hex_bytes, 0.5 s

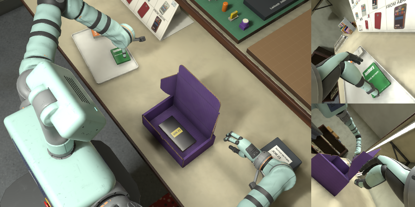R 248 1188 572, -48 70 54, -46 -72 52, 22, tips 13 22 104, 18 57 106, 4 56 106. L -148 1257 1048, 0 100 0, 40 0 -91, 81, tips 13 10 103, 18 -89 104, 3 -90 105. Base. Camera 1312, 0 85 52, 100 0 0

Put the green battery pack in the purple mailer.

800800800800800800B8C8008008008008008008008008007EE7DA962800800800009800800800800800800800800800800800800
